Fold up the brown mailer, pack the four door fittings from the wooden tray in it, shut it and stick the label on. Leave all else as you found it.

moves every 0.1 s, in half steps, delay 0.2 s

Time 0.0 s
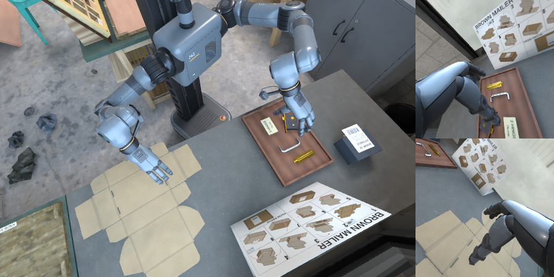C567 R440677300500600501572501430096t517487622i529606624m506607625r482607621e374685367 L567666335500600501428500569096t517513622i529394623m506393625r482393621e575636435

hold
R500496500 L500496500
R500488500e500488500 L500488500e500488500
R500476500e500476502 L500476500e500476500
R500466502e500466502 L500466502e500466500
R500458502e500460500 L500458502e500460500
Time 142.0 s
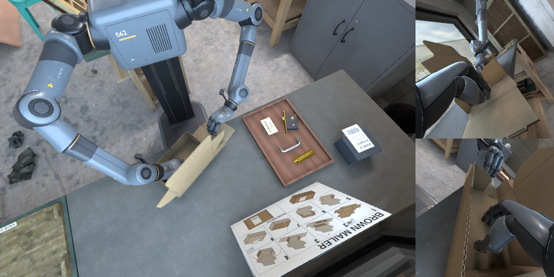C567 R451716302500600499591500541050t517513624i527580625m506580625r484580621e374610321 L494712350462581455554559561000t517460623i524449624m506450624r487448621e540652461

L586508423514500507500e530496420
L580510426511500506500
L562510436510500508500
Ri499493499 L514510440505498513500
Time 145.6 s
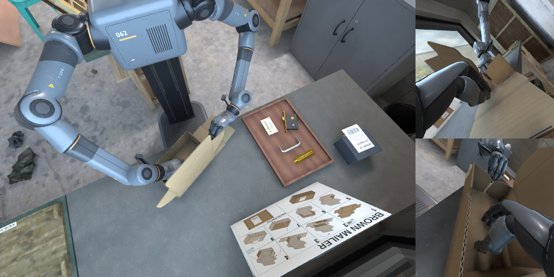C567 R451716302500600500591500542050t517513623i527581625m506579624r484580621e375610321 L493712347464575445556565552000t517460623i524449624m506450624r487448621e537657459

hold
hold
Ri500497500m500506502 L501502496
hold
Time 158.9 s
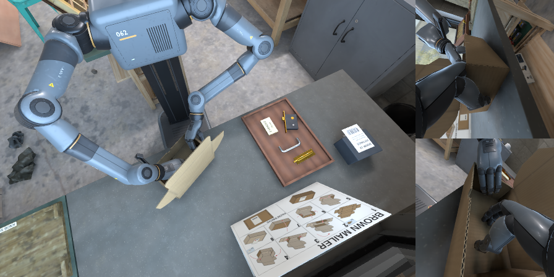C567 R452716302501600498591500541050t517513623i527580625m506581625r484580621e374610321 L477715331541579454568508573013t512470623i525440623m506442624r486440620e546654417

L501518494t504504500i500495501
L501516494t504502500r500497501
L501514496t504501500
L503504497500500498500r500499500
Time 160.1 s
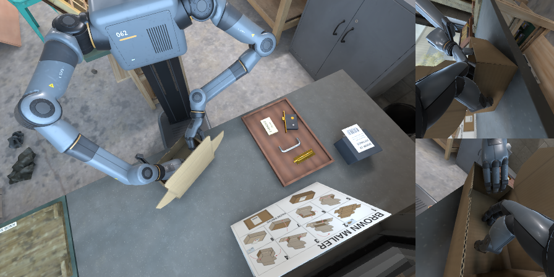C567 R452716302500600498591500542050t517513623i527580624m506580624r484580621e375610321 L478710330539577449570511570026t517475623i525432624m506432625r486432621e548652418

hold
hold
L499504496
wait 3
R489484498500502508500i500499500 L503504497500502502500t500495500i500504500m500506499r500504500
R489440498500506508500t500503500i500497500m500496501r500497500 L504504499
R493406495498512502500t500501500i500498500m500498499r500496500 L504500501r500504500
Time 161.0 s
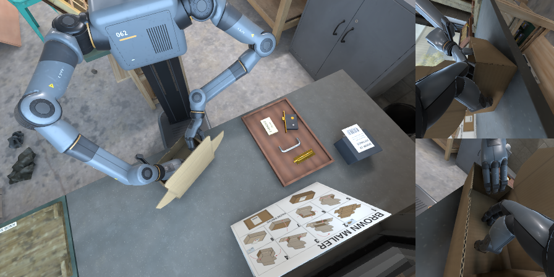C567 R452716302501600499591500542050t517513623i527580625m506580625r484580621e374610321 L478710330539577449570510570026t517475623i525432624m506432625r486432621e548652418

R484398499500518500500t500508499i500496499m500497498 L505500505t500501500i500504500m500504500r500504500
R473398498502522498500t500502500i500498500m500498499 Lt500503500i500504500m500504500r500504500
R468410494502520498500t500505500i500497500m500497500r500499500e443444528 L503502503i500504500r500504500
R478448494502512498500t501513498i499492499m500495499 L504502501i500504500m500504500r500504500
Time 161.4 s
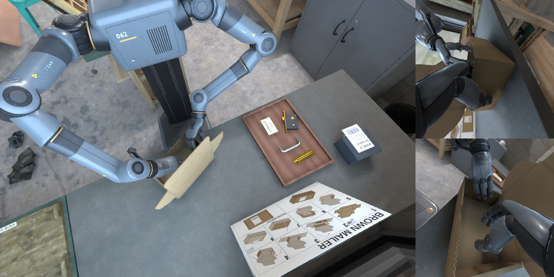C567 R449699301499600499594502533045t517516623i526578625m506576625r485576621e368595323 L479711330538577449571511570017t517470624i525437624m506438624r486436621e549651420

R493484497t500502500i500498500m500499500 L506502501500502500500i500504500m500499500r500504500
Rt500497500i500501500m500502500 L507502503i500504500r500504500
L507502503i500504500m500498500r500504500
Li500505500r500505500
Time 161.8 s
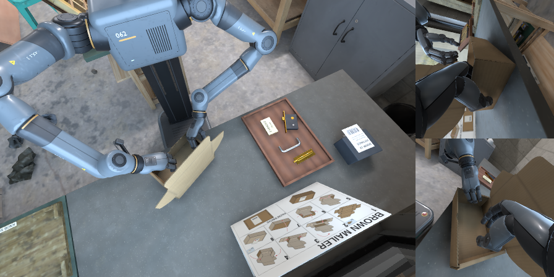C567 R444686300501600499597499524029t518526622i526571624m506572624r485576621e360588328 L480711331538577449572511569015t517473624i525442624m506442624r486441621e549650420

Li500505500r500505500
Lt500494499i500501499m500501500r500503500
Lt501486497i500505497m500504499r500502500
Lt502477494i499509496m500506498
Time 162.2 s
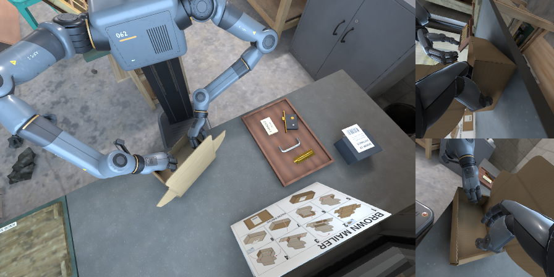C567 R445686300501600500597499524040t517519623i526575625m506575624r485576621e360588327 L480711331538577449572511569014t517474624i524446625m506440624r487446621e550650421

Lt503474491i499513494m500507497r500505498
Lt503477492
Lt503477491i499516493m500505498r501507497
L498500502
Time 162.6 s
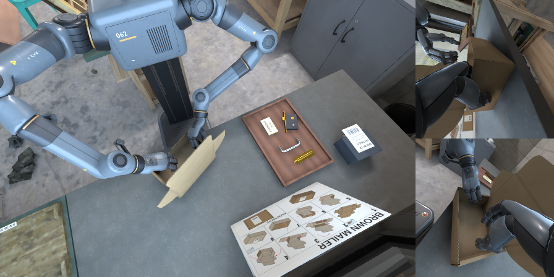C567 R445686300501600500597499524040t517519623i526575625m506575624r485576621e360588327 L481711331538577449572511569005t517467623i524447624m506445623r487446622e550650421

R499496504 L499498504m500504499
hold
L500498500
hold
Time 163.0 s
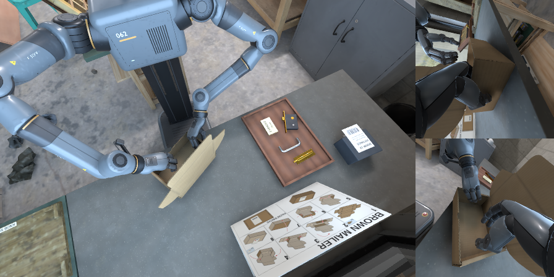C567 R445686301501600500597499524040t517519623i526575625m506575624r485576621e360587328 L480711332538577449572511569005t517467623i524447624m506446623r487447621e550650421

hold
hold
Re492512500
R500500502e481534498
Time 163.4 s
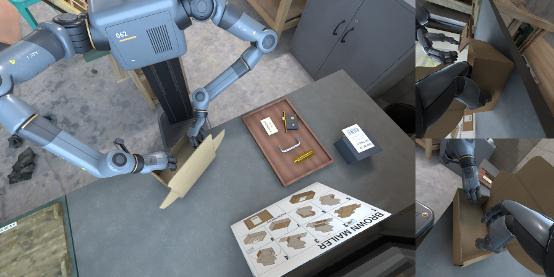C567 R444686301501600500597499524040t517519623i526575625m506575624r485576621e360587328 L480711332538577449572511569005t517467623i524447624m506446623r487447621e550650421

Re475542499
Re476542501
R500502500e480546500
R502500500e478546503
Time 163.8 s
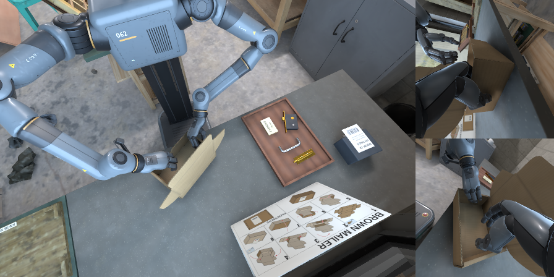C567 R445686301501600500597499524040t517519623i526575625m506575624r485576621e356593328 L480711332538577449572511569005t517467623i524447624m506446623r487447621e550650421

R502500500500500502500e478546505
Re484548503
Re483550506
R500500500e483552508 Le501498496
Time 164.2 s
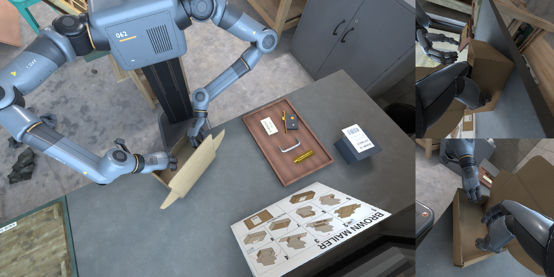C567 R445686301500600500597500524040t517519623i526575625m506575624r485576621e351603328 L480711332538577449572511569005t517467623i524447624m506446623r487447621e550650421

Re486552509
R502498500e488552511
Re492560512
R502500500498498500500e495560513
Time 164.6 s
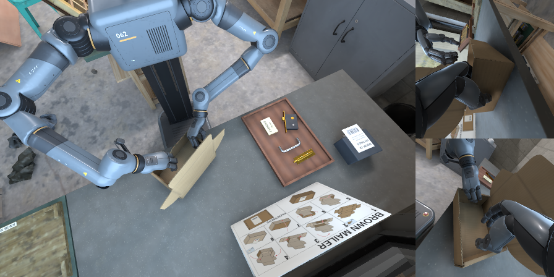C567 R444686301500600500597500524040t517519623i526575625m506575624r485576621e348614330 L480711332538577449572511569005t517467623i524447624m506446623r487447621e550649421

Re497558515
R502498500e499558516
Re504562518
R502498500e508562519
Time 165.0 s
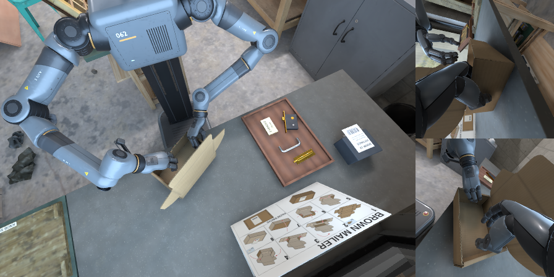C567 R444686301500600500597500525040t517518623i526575625m506575624r485576621e347627333 L480711332538577449572511569005t517467623i524447624m506446623r487447621e550649421

Re513564522
R502498500e519566524
R502498500e524566526
R502498500498502498500e528564527
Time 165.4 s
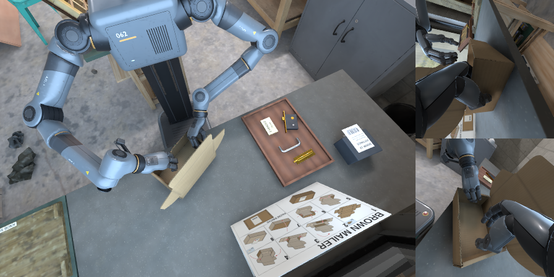C567 R444686301500600500597500525040t517518623i526575625m506575624r485576621e348641337 L480711332538577449572511569005t517467623i524447624m506446623r487447621e550649421

R502498498t500501500i500498500m500498500r500498500e531560528 L502500500
R492496491500514500500t500504500i500495500m500495500r500495500e515538523 L516498497500506500500
R485492485500528502500e489512517 L535498493500512500500
R485490485498536500500t500504500i500496500m500495500r500495500 L549500490500516500500
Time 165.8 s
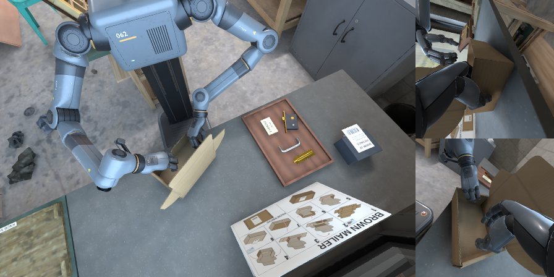C567 R444686301501600500597499524040t517519623i526575625m506575624r485575621e354655343 L480711332538577449572511569005t517467623i524447624m506446623r487447621e550649421

R487490488498540500500i500496500m500496500r500496500 L556500486498518500500
R491490496500542500500t500503500 L564498482498520500500t502478492r501507497
R492490502500542500500m500498500r500498500 L568500482500522500500
R491490506498542500500t500503500 L570500481500522500500
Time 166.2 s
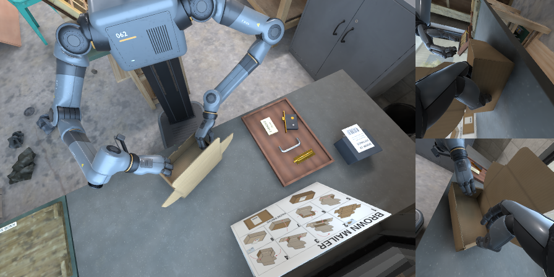C567 R441684298500600500600500498030t517523623i526569625m506569624r485569621e351657347 L490711329532577445579511560004t517467623i524447624m506446623r487447621e555641424

R490490510498544500500t500501500i500499500 L567500480500522500500
R489490515500544498500t500509498i500494498m500497499 L563500480500520500500
R487488517500540500500t500499500i500501500m500500501e494524530 L560500483500520500500
R485488517500536500500t500507499i500496499m500498499e537574558 L550500485500518500500
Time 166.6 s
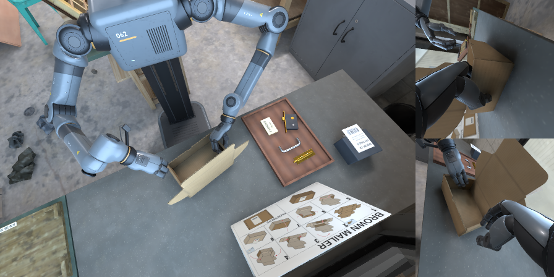C567 R439682299500600499594500466025t517525623i525567624m506567624r486567621e345656351 L505711325522577440588511546005t517467623i524447624m506446623r487447621e557635430

R481488514500534500500t500497501i500503501m500501500e563594575 L540498487500512500500
R481494508500524500500t500502500i500499500m500499499e548560553 L523498491498506500500
Rt500497501i500503501m500502501e518520519
hold
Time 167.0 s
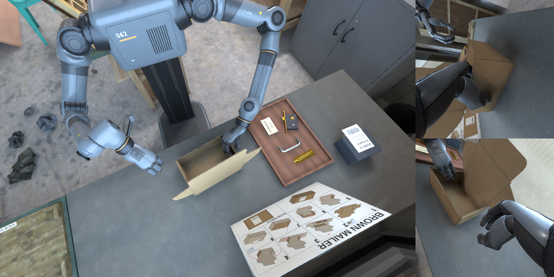C567 R435679302501600500580499440018t517530622i525564624m506565624r486567621e351669362 L516711321514577438593510534005t517467623i524447624m506446623r487447621e556638432

L498500498500500500500
L500500500
hold
hold
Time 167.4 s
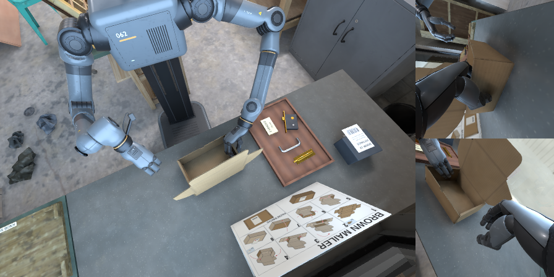C567 R434679303501600500578499437023t517527623i525567625m506567625r486567621e353672365 L517711321514577438594511533005t517467623i524447624m506446623r487447621e555639432

hold
R500498502 L500498500
hold
hold
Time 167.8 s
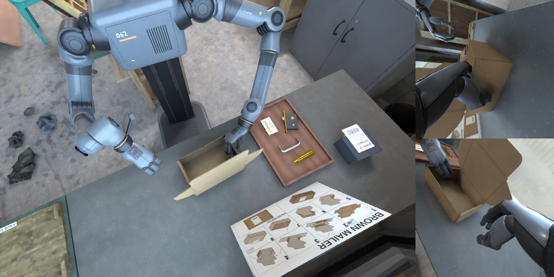C567 R434679303500600500578499438023t517527623i525567625m506567625r486567621e353672365 L517711321514577438594511533005t517467623i524447624m506446623r487447621e555639432

hold
Lt501487496i499509496m500502499r500504498
Lt500499500i500501500m500501500r500501500
Lt500501500i500499500m500499500r500499500
Lt500501500i500498500m500498500r500498500
Lt500501500i500498500m500497500r500498500
Lt500502500i500497500m500497500r500497500
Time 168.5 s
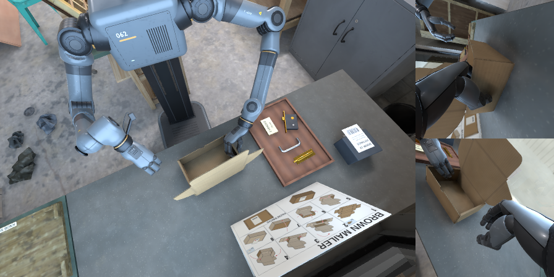C567 R434679303500600500578499438023t517527623i525567625m506567625r486567621e353672364 L517711321514577437594511533007t517469624i524446625m506446623r487447622e555638432

Lt500507500i501488500m500491501r499489500
Lt500508500i501488500m500489501
Lt500505500r499492499
Lt499500500r499494499
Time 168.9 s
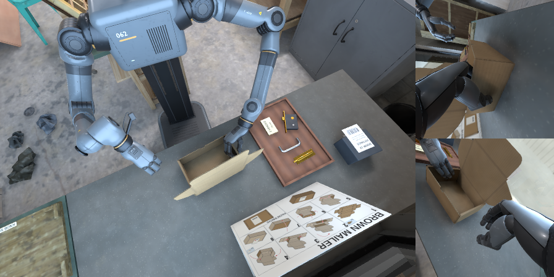C567 R434679303500600500578499438023t517527623i525567625m506567625r486567621e353672364 L517711321513577437594511533014t517472623i525441625m506441624r486442622e555639433

Lt500498500m500498500
Lr500497500
L495484503498498498500t500503500i500496500m500496500r500495500
L487452505494490493500
